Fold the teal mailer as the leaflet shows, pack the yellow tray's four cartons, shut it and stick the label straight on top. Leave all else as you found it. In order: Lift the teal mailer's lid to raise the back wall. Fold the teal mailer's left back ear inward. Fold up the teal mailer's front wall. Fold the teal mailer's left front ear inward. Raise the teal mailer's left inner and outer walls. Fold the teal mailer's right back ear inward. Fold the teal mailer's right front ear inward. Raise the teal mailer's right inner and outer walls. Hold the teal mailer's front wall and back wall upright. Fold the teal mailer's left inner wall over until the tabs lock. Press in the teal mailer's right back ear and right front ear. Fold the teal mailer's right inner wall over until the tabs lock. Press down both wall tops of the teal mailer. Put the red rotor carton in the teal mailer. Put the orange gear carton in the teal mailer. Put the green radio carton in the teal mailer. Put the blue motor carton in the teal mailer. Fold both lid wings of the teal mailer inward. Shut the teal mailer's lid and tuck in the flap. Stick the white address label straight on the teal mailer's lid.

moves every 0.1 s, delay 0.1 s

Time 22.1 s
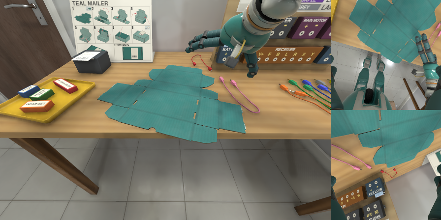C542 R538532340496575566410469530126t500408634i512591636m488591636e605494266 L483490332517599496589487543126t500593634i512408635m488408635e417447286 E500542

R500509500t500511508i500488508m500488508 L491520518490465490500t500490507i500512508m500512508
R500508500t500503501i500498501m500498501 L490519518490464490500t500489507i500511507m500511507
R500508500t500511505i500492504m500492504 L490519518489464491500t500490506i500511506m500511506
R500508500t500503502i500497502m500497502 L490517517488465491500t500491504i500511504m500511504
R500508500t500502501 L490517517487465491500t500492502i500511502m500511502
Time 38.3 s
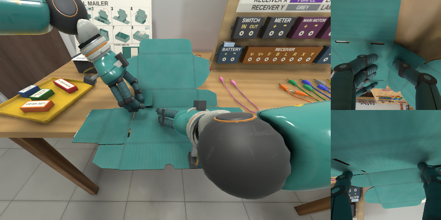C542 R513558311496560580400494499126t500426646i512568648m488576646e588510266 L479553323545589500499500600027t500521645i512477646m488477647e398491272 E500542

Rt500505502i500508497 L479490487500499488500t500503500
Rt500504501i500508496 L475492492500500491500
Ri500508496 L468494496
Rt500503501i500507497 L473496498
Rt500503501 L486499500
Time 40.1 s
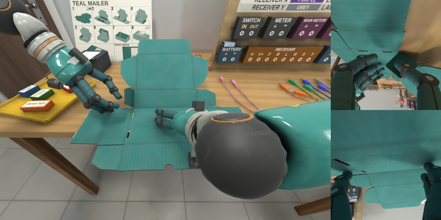C542 R512559311496560580400496498126t500426645i512578645m488576646e588510266 L463547316559581500500499600034t500526645i512475646m488475647e382490259 E500542

R500489501491500502500t500502501e504486507 L491491475511512502500
R500495503485499500500t500497499 L502498471516517502500
R499500504482499499500t500495498 L508503469518520502500
R499501504481499499500 L509503470518521502500
R499501504481499499500 L509503470519521502500
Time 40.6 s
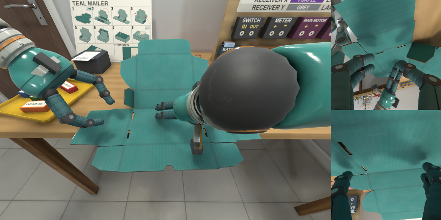C542 R512556311495579561400495498126t500424645i512577645m488576646e589502271 L462544301557582507531471590043t500531645i512470646m488470647e372486248 E500542

R499501504481499499500 L511504469519521502500
R499501503481499499500 L515508468518520502500
R499501503481499498500 L520510468518520502500
R500502503481499498500 L522511467518520503500
R499502504481499499500 L523511467519521503500
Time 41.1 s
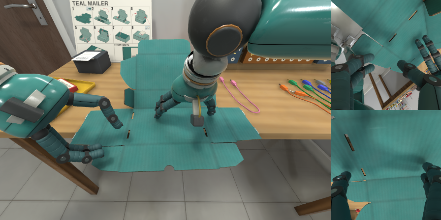C542 R512557313497595530400498497126t500423644i512576645m488576646e585496276 L471548283557581515563446556043t500531645i512470646m488470647e371490243 E500542

R499502504482500499500 L522511467519521502500
R499502503482499498500 L520511469517519502500
R499504503485499499500 L513507480511511501500
R500508502489500499500 L505502493504504500500
R500512501
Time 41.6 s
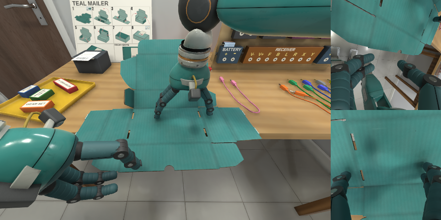C542 R512558314499600501400499497126t500423644i512576645m488576646e578494280 L479552271559579519575438523043t500531645i512470646m488470647e373498240 E500542

R500514501
R500511499500500500500 L499501501
Rt500501501
hold
Rt500502502
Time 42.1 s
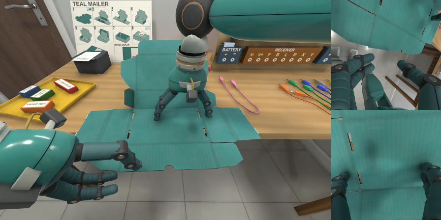C542 R511560314499600500400499497126t500421643i512576645m488576646e577495280 L479552271559579519575438524043t500531645i512470646m488470647e373498240 E500542

L501501501500499500500
Rt500503501m500500499 L503510501500493500500
L505519501500486500500
Rt500504501 L506523501500482500500e514535481
L506520503500482500500
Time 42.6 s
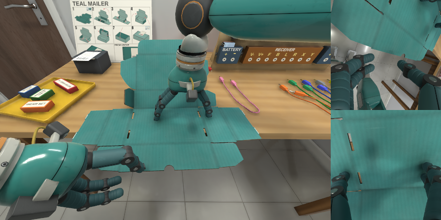C542 R511560314499600500400499497126t500421643i512576645m488576645e577495280 L481559272555579529570438537043t500531645i512470646m488470647e377508235 E500542

L507512509500485501500
Rt500505502 L508504516500488501500
Rm500500501 L508501519500489500500
Rt500505503 L508498518500490500500
R501509499m500499501 L505489512499494501500
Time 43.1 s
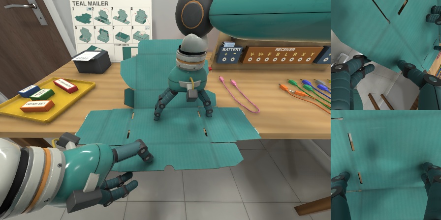C542 R511560314500600500400500497126t500421643i512577645m488577645e577494280 L485562279546579540559439552043t500531645i512470646m488470647e386520233 E500542

Rt500506503 L502479506499498502500
L501475505498500504500
L501475508496501505500
Ri500499501 L501477514496501505500i500503500
L501480518496500504500i500505500
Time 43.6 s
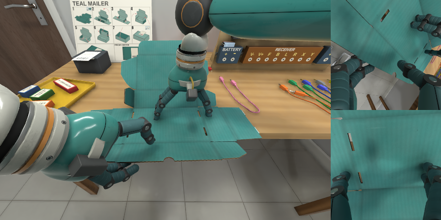C542 R511560315500600500400500497126t500422644i512577645m488577645e577494280 L485551282541583537562444556046t500531645i512466647m488470647e389518241 E500542

Rt500506502i500498501 L501484522496500505500i500507499
Rm500498501 L501488526496500505500i500509499
L501493528496500505500i500512498
L500499529497501504500i500514498e509487521
Rt500506503i500497501 L500506528497501504500i500515498e509489517
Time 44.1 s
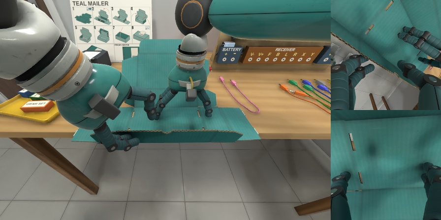C542 R511560315500600501400500498126t500422644i512577645m488577645e577494280 L485545294534589530565454560047t500531645i512464647m488470647e395512255 E500542

L500509525497500504500i500515498
Rm500497502 L501507517i500514497
Li500513497
hold
Ri500497501m500497501 Li500506499
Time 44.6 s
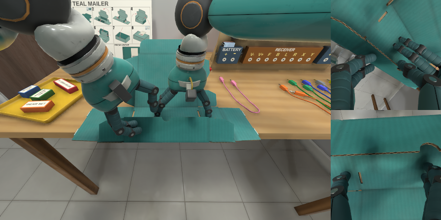C542 R511560315500600501400500498126t500422644i512577645m488577646e577494280 L486548301530591527567459562041t500531645i512475645m488470647e399509261 E500542

Rt500507503i500496502 L499502500i500504500
Rm500497501 L499497487503501498500i500502500
L498493474504500495500i500500501
L495496473500496493500i500498501
L490502480494491492500i500496501
Rm500496501 L484505491487486491500i500496501
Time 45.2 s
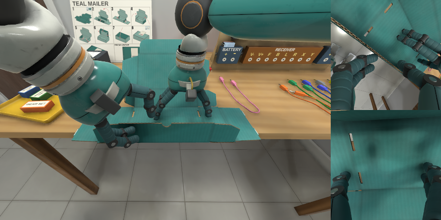C542 R511560315500600501400500498126t500422644i512577645m488577645e577494280 L485545293535589530563454562040t500531645i512477646m488470647e394511255 E500542

L480505499482483490500i500495501
L477506503480482489500
L475507504480481489500i500497500
Ri500496502 L471509507480482490500
L469512509481483490500
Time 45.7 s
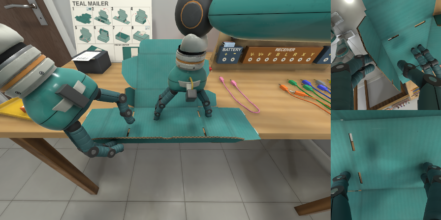C542 R511560315500600501400500498126t500422644i512577645m488576645e577494280 L474548291545588515531469590043t500531645i512471647m488470647e385512243 E500542

L470512510483484491500
L475510510485485492500
Rt500506503 L483506511487488493500
L492503513490491495500
Rt500506502i500495501 L503498517495495498500
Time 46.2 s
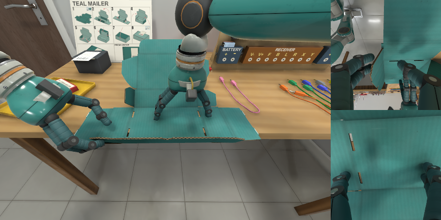C542 R511560315500600501400500498126t500422644i512576646m488576645e577494280 L459553296558581502499498600044t500531645i512470646m488469647e380511236 E500542

Rm500497502 L512496520
L520496517m500502500
L525497511m500502500
Rt500507503i500496502 L527499503m500502500
Rt500508503 L526502497
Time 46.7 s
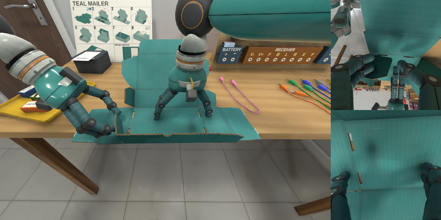C542 R511560315499600501400499497126t500422644i512576645m488576646e577494280 L468552304559581502497500600044t500531645i512470646m488469647e387513245 E500542

L525503493500500504500
Rt500509503 L525503491500500509500
Rt500509504 L524503491500500513500
Rt500510504 L519502492499500512500m500499500
L502499500499500502500
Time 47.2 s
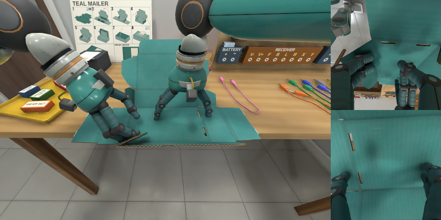C542 R511560315500600501400500497126t500422644i512576645m488577646e577494280 L481553300547588502497500600042t500531645i512471646m488472646e396513254 E500542

Rt500511504m500496501 L484497509500500491500m500499500
Rt500511505i500495503 L473496512501500488500i500498501m500499500
Rt500512505 L470495510501500489500
L468495506
Rt500512505m500496502 L467496503500499498500
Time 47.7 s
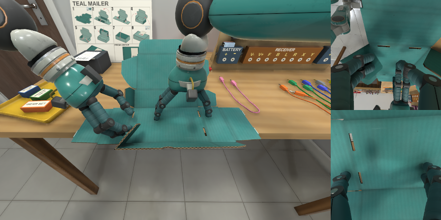C542 R511560315500600501400500497126t500423644i512577646m488576645e577494280 L472551303557582502497500600043t500531645i512470647m488471646e389512247 E500542

L479498502i500501500
L493500501
Ri500494502
Rt500511504m500495502
hold
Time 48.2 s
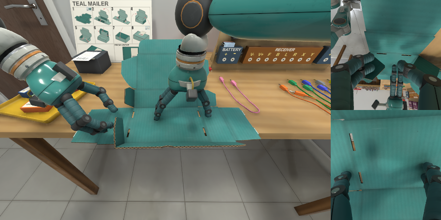C542 R511560315500600500400500497126t500423645i512577646m488577645e577494280 L463550303559581502496500600043t500531645i512470647m488471646e383510243 E500542

Rt500510504 L500500501
Ri500494502 L499500500501502500500
Rt500509503 L493502495510507502500
L486504490519513504500
Rt500509503 L483503488523516505500
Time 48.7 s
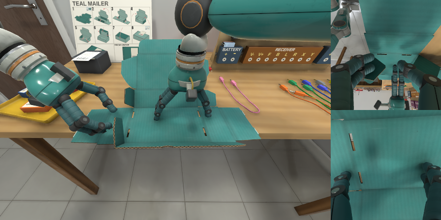C542 R511560315500600500400500497126t500423645i512576645m488576645e577494280 L462550302558582505501494600043t500531645i512470647m488471646e382509241 E500542

Rt500509503 L483503488524516505500
L483504488525517505500
L483505487524517505500
L483504488524516505500
Rt500510504 L483504488524516504500
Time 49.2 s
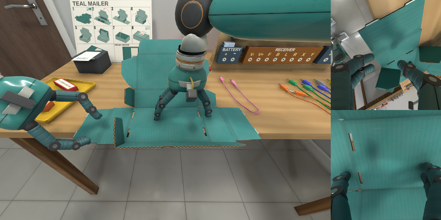C542 R511560315500600500400500497126t500423644i512576645m488576645e577494280 L452552296554581525533453582043t500531645i512470647m488471646e371505226 E500542

L482504488524517504500
L483507489523516505500
Rt500511504 L486519496516511504500
L491530504509506502500
L500522510
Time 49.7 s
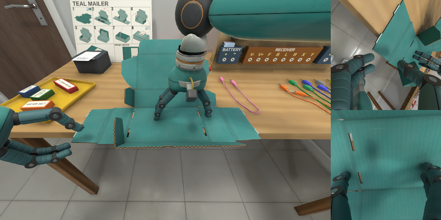C542 R511560315500600501400500497126t500423644i512576645m488576645e577494280 L443558291557572541557430544043t500531645i512470647m488471646e366500210 E500542

L509508512
Rt500512504 L512500514
Rt500512505 L512497513
L509482509500503500500
L505466506500506500500
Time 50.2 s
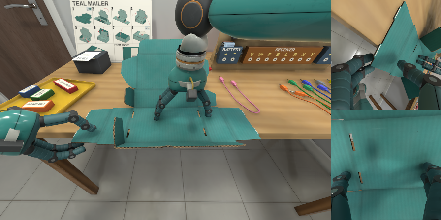C542 R511560315500600500400500497126t500423644i512576645m488576645e577494280 L447561297557571542557429542043t500531645i512470647m488471646e369505214 E500542

Rt500513505 L507459507499508501500
L512460508499509501500
Rt500512504 L518462509500510500500
L523465508500510500500
L528470506499510500500m500503500
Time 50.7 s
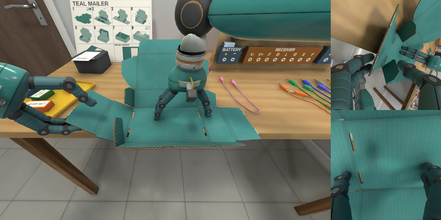C542 R511560315500600501400500497126t500423645i512576645m488576645e577494280 L454539301562572532564430532045t500531645i512470647m488468647e368496229 E500542

Rt500511504 L533475503499510500500m500504500
L537481502500510500500
L540487501500510500500
L542494501500510500500m500504499
Ri500494503 L543501501500509500500m500504499
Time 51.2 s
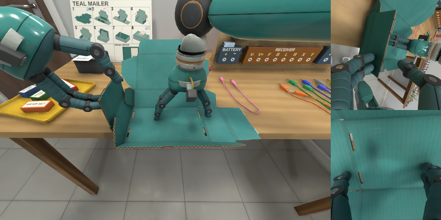C542 R511560315500600500400500497126t500423645i512576645m488576645e577494280 L474528301567572519569431520044t500531645i512470647m488469647e378499247 E500542

L542508501500506500500
L534512501
L501506500500498500500
Ri500493502 L465497500500494499500
L447494500500491499500
